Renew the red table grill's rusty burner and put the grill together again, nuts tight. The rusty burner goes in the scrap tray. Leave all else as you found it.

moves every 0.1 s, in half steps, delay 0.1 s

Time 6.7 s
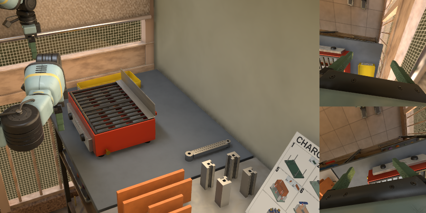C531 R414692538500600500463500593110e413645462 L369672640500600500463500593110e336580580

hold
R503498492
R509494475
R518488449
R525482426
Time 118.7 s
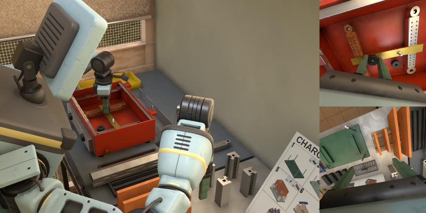C531 R523677444500600500464500593110e495655381 L447718599500600500509500400029e375666624

L500500500500392500500e500496500
L500500500500388498500
L500500500500386498500
L500500500500388498500
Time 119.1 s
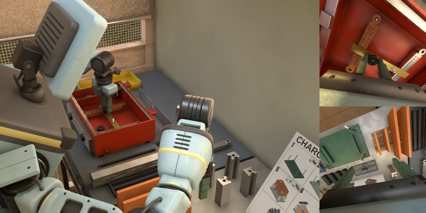C531 R523677444500600500464500593110e495655381 L447718600500600501578500438029e375666624

L500500500500388498500e498496500
L502500500500388498500
L502500500500388498500
L502500500500388498500
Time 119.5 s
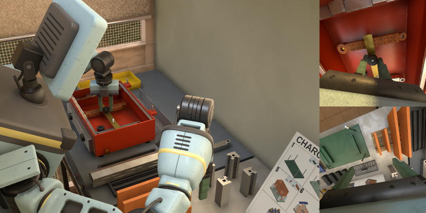C531 R523677444500600500464500593110e495655381 L447718600500600501599500515029e375666624

L502500500500388498500
L502500500500388498500e498496500
L502500500500388498500
L502500500500386498500
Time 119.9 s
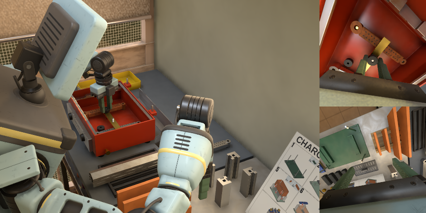C531 R523677444500600500464500593110e495655381 L447718599500600500556500583029e374666624

L504500499500386498500
L504500499500388498500
L504500499500388498500e500498500
L504500501500388498500
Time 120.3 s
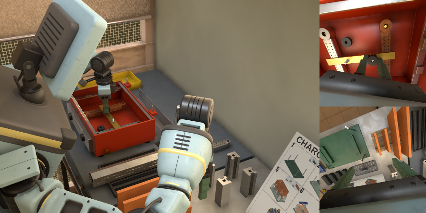C531 R523677444500600500464500593110e495655382 L447718599499600500476500597029e375667624

L504500501500388498500
L502500502500388498500e496496501
L502500502500386498500
L502500502500386498500
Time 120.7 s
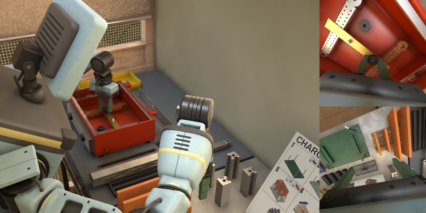C531 R523677444500600500464500593110e495655381 L447718599500600500413500548029e374666624

L502500502500388498500
L502500502500392500500
L502500502500414500500
L502500502500442500500e500496500
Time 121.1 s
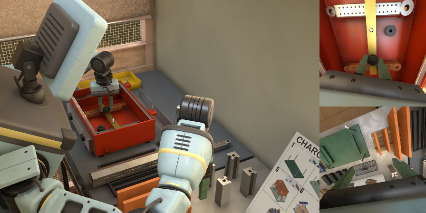C531 R523677444500600500464500593110e495655382 L447718599500600500404500471029e375667624

L500500502500472500500
L500500502500490500500
hold
hold
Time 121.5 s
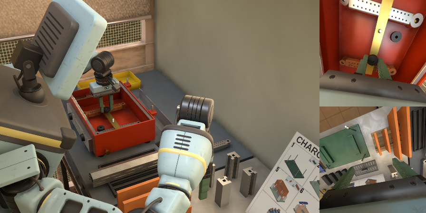C531 R523677444500600500464500593110e495655381 L447718599500600500412500453029e375666624

L500500502500502500512
hold
hold
L500500500
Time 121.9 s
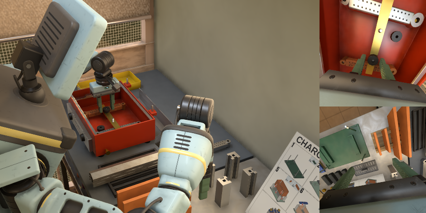C531 R523677444500600500464500593110e495655381 L447718599500600500411500454041e375666624

L500500500500502500500
L500500500500518500500
L500500500500540500500
L500500500500572500500
L500500500502596500500
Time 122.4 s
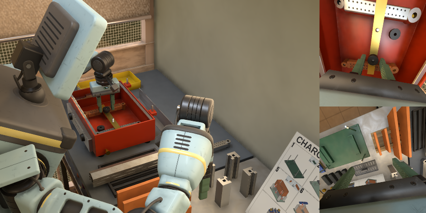C531 R523677444500600500464500593110e495655381 L447718599500600500406500467041e375666624

L500500500502608500500e502498500
L500500500500614500500
L500500500500612500500
L500500500500612500500
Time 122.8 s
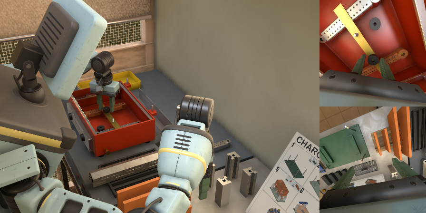C531 R523677444500600500464500593110e495655381 L447718599500600501409500541041e375666624

L500500500500612500500e502496500
L500500500500612500500
L500500500500612500500
L500500500502614500500
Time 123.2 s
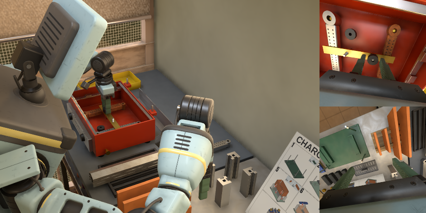C531 R523677444500600500464500593110e495655381 L447718599500600500469500595041e374666624

L500500500502612500500
L500500500500612500500e502496500
L500500500500614500500
L500500500502612500500
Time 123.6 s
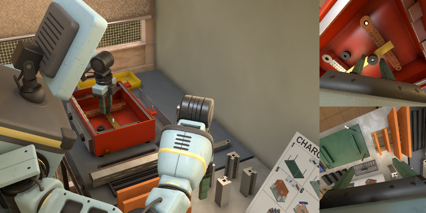C531 R523677444500600500464500593110e495655381 L447718599500600500549500587041e374666624

L500500500502610500500
L500500500500612500500e502498500
L500500500500614500500
L500500500502614500500
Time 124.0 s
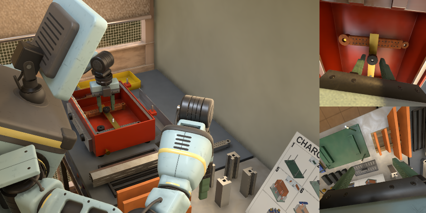C531 R523677444500600500464500593110e495655381 L447718599500600500597500523041e374666624

L500500500502612500500
L500500500500612500500e500496500
L500500500500612500500
L500500500500612500500
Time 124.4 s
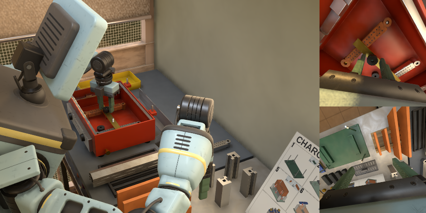C531 R523677444500600500464500593110e495655382 L447718599500600500582500443041e374666624

L500500500502612500500
L500500500502608500500
L500500500500584500500e502494500
L500500500500556500500
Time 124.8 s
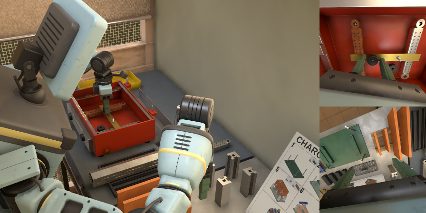C531 R523677444500600500464500593110e495655382 L447718599500600501515501401041e374667624

L500500500500528500500
L500500500500510500500
L500500500
L500500500500500500460
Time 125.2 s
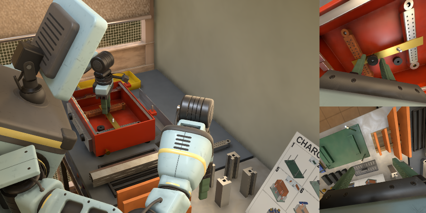C531 R523677444500600500464500593110e495655381 L447718599500600500488500401041e374666624

hold
hold
hold
L500500500500496500500
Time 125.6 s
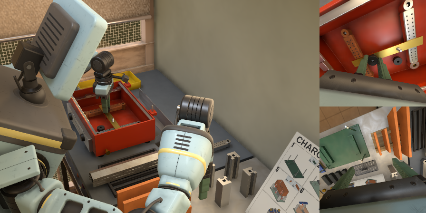C531 R523677444500600500464500593110e495655382 L447718599500600500488500401027e374666624

L500500500500480500500
L500500500500460500500
L500500500500430500500
L500500500500404500500
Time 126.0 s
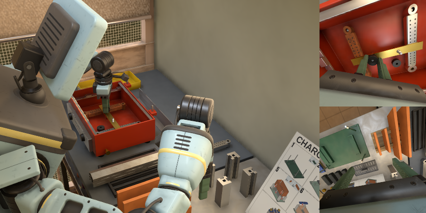C531 R523677444500600500464500593110e495655382 L447718599500600500503500400027e374666624

L500500500500390500500
L500500500498388500500e500496500
L500500500498388500500
L500500500498388500500
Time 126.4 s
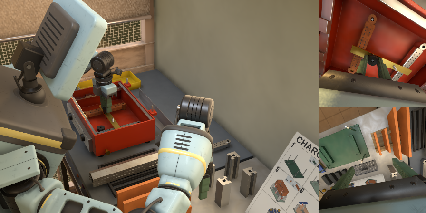C531 R523677444500600500464500593110e495655382 L447718599500600501571500429027e375666624

L500500498498386498500
L502500498498386498500
L502500498498388498500e498496500
L502500498500388498500
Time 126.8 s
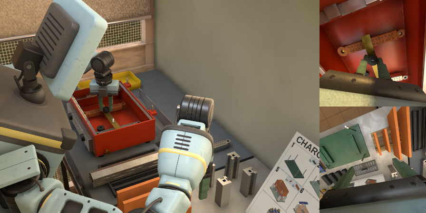C531 R523677444500600500464500593110e495655382 L447718600500600501600500505027e375667624

L502500498500388498500
L502500500500388498500
L502500500500388498500
L502500500500388498500e498494500
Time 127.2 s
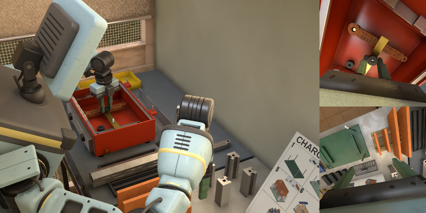C531 R523677444500600500464500593110e495655382 L447718599499600501564500577027e375666624

L504500499500386498500
L504500499500388498500
L504500499500388498500
L504500499500388498500
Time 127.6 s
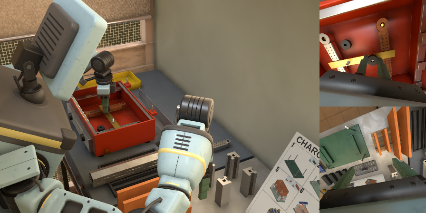C531 R523677444500600500464500593110e495655382 L447718599499600500486500599027e375666624

L504500501500388498500
L502500502502388498500e498494500
L502500502502386498500
L502500502502386498500
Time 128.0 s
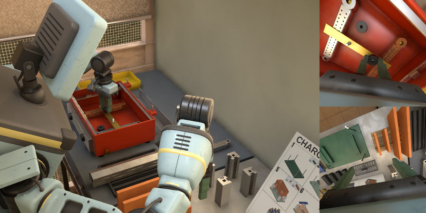C531 R523677444500600500464500593110e495655381 L447718599500600500418500557027e375666624

L502500502502388500500
L502500502500392500500
L502500502500414500500
L502500502502442500500
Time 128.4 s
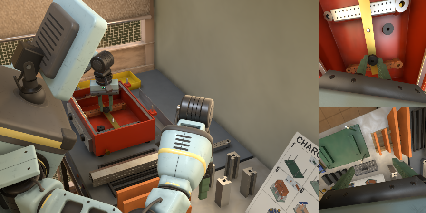C531 R523677444500600500464500593110e495655382 L447718599500600500402500479027e374666624

L500500502502472500500
hold
hold
L500500502500500500514
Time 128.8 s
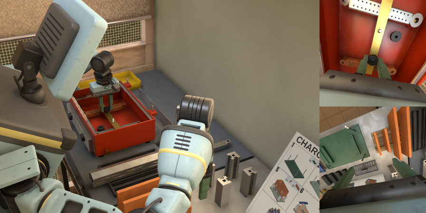C531 R523677444500600500464500593110e495655382 L447718599500600500411500454027e374667624

Le500492500
hold
hold
L500500500502504500500
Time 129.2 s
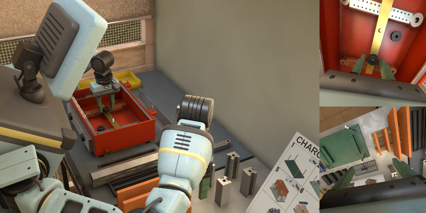C531 R523677444500600500464500593110e495655382 L447718599500600500411500454041e374666624

L500500500502518500500
L500500500500540500500
L500500500500570500500
L500500500500596500500
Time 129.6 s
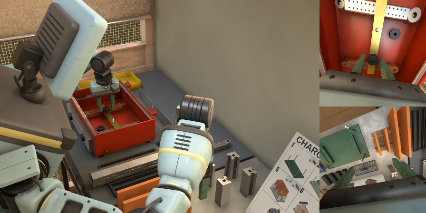C531 R523677444500600500464500593110e495655381 L447718599500600501406500467041e374666624

L500500500500610500500
L500500500500612500500
L500500500500612500500e502494500
L500500500502614500500
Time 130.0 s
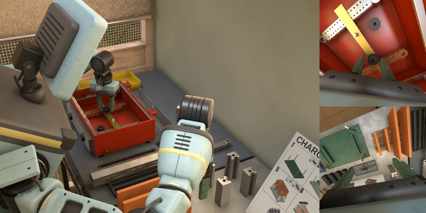C531 R523677444500600500464500593110e495655381 L447718599501600500409500541041e374667624

L500500500502612500500
L500500500500612502500
L500500500500612500500
L500500500500612500500
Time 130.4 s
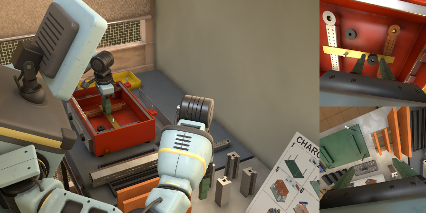C531 R523677444500600500464500593110e495655381 L447718599500600500469500595041e374666624

L500500500502612500500e502496500
L500500500502614500500
L500500500500614500500
L500500500500612500500
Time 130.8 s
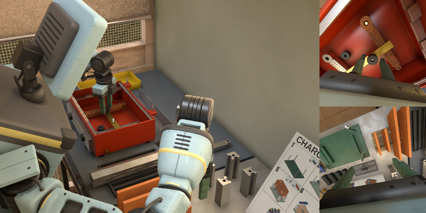C531 R523677444500600500464500593110e495655381 L447718599500600501549499587041e374666624

L500500500500612500500e504496499
L500500500502612500500
L500500500502612500500
L500500500500612500500
